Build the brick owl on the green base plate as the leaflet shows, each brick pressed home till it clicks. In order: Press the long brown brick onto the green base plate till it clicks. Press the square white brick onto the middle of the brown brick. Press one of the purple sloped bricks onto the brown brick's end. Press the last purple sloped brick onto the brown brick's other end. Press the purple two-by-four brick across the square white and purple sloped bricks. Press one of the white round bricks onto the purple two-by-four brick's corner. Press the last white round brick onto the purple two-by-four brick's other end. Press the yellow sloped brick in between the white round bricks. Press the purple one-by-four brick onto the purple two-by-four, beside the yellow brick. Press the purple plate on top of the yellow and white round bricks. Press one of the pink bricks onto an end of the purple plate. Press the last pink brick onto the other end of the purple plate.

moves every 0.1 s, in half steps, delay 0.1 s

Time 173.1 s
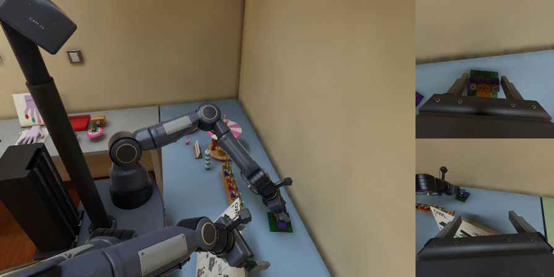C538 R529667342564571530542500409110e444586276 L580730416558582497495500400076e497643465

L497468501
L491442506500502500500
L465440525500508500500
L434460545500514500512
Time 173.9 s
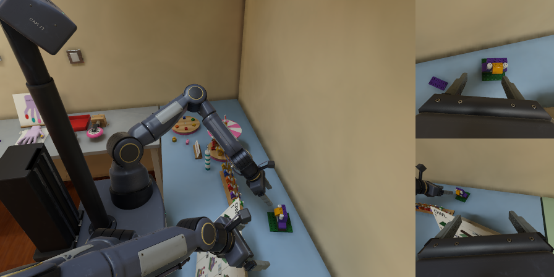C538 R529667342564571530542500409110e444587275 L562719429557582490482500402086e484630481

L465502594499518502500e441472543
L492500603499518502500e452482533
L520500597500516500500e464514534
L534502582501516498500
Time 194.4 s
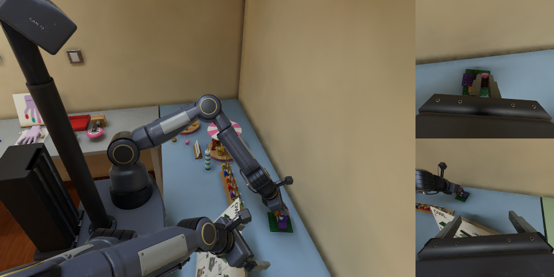C538 R529667342564571530542500409110e444587276 L577722410557582497495500400015e498627455

L497504501
L497506501
L497510501501498503500
L497512501
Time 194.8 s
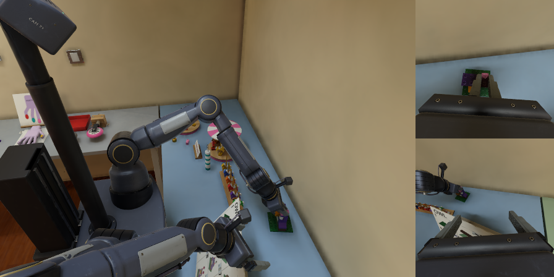C538 R529667342564571530542500409110e444587276 L577723410558582497495500400015e498627455

hold
L496508502
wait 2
L497504501
L497500501500500500514
hold
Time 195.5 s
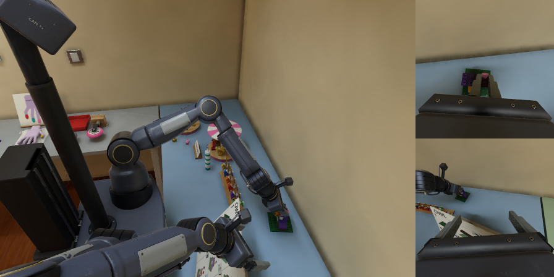C538 R529667342564571530542500409110e444587276 L577724410557582498496500400015e498628454

L497498501
L497498501
hold
hold
L497468501
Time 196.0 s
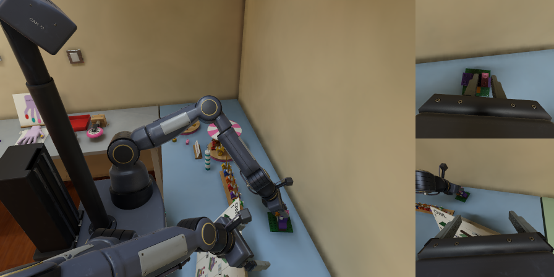C538 R529667342564571530542500409110e444587276 L577724410557582498496500400029e498628454

L496434502500498500500
L493404510499490497500
L483396522499482497512
L468406546499478497500
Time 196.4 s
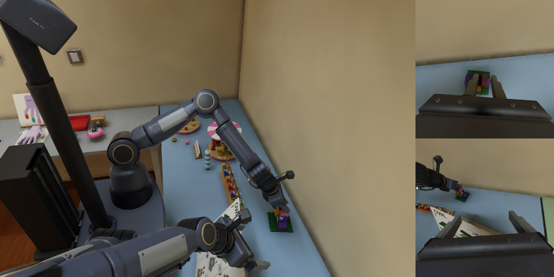C538 R529667342564571530542500409110e444587276 L577712411558582499499500400029e495620455

L452426566499478497500
L438456586501476496500
L431480594502476497500
L429496597501478498500
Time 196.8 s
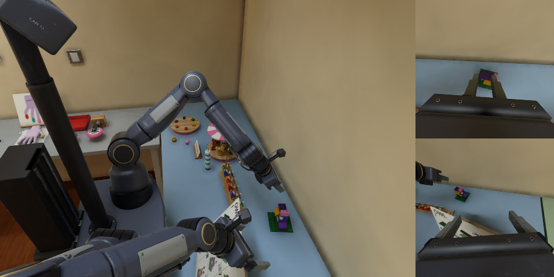C538 R529667342564571530542500409110e444587276 L568697423559580509515500401029e484606461

L429498597501478498500
L427500596501478498500
L427500596501476498500e444476538
L427500596501476498500
